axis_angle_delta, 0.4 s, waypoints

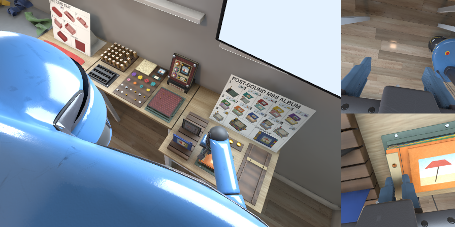R 388 3 85, 0 0 -100, 1 -100 0, 17. L 258 698 200, 0 0 -100, 0 -100 0, 94. Base. Camera 85 36 938, 40 25 -88, 54 -84 0

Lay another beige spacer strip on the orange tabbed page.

right position: 0.0 0.1 -1.7; rotation: 0.98 -0.19 0.07 0.2; gripper: 0.0
left position: 0.0 0.0 0.0
base: 0.0 0.0 0.0
